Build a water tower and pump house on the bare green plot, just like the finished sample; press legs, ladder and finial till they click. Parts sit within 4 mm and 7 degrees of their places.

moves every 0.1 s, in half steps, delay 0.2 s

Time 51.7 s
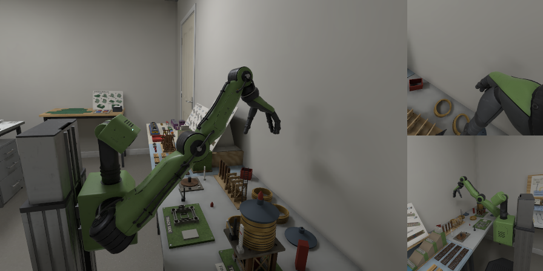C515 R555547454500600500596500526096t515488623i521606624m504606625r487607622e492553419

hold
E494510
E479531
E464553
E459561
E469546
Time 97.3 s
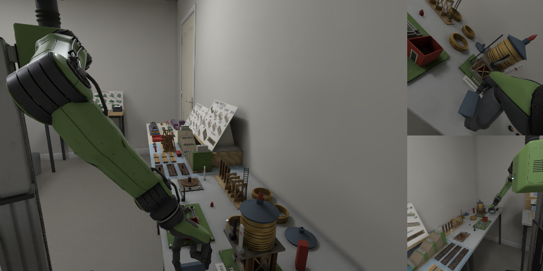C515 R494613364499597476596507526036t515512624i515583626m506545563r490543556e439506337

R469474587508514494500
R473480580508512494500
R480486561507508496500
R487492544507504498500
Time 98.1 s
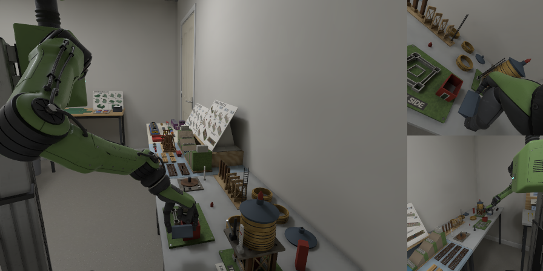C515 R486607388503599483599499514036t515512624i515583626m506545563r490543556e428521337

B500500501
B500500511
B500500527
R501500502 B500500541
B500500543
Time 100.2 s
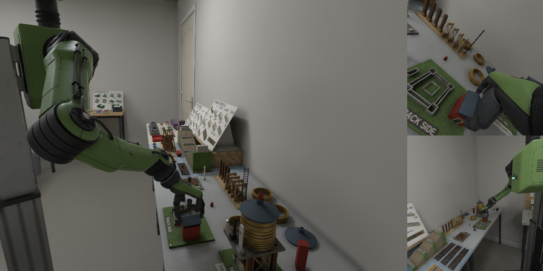C515 R492610405506599485596499529036t515512624i515583626m506545563r490543556e435527347

R500510500
R500508500
R500506500
hold
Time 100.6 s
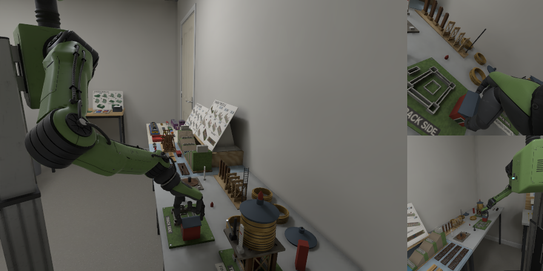C515 R492612405505599485596499529037t515512624i515583626m506545563r490543556e433529348

hold
Rt501507500i501494500
Rt500502500i500498500
Rt500499500i500501500
Rt500498500i500502500
Rt500497500i500503500
Rt500496500i500504500
Rt500495500i500504500m500499505r500498504
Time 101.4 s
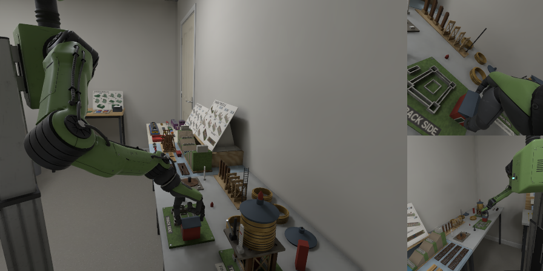C515 R492612405505599485596499529040t515510624i515585626m506545563r490543556e433530348

Rt500496500m500498507r500499505
R500498500m500499507r500499505
R500490500m500500506r500499505
R500480500r500499505
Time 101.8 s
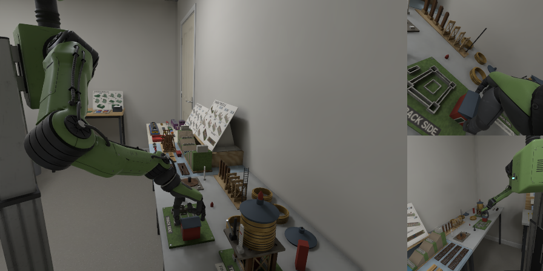C515 R492612405505599485596499529046t515505624i515589626m506543569r490541560e433529348

R500476500
R498476499498500499500m500500501
R499476502496500498500
R497478501496500498500
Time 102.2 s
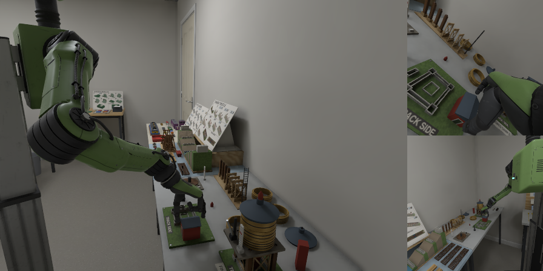C515 R492608405506599485596499529046t515505624i515589626m506543573r490540566e438523347

R497486501
hold
hold
hold
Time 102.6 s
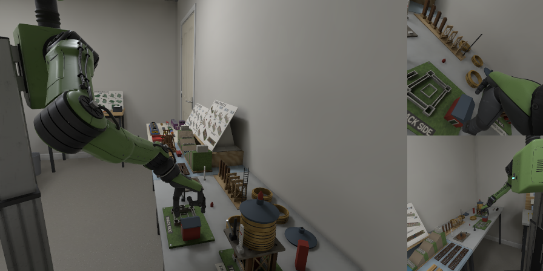C515 R492604406507598483596498529046t515505624i515589626m506543574r490540566e440520346

R518494503502506496500t500508500i500492500
R541490506503512493500t500511500i500489500
R562488513505518487500t500511500i500489500
R577488518504522484500t500510500i500489500
R589488520504524484500t500509500i500489500
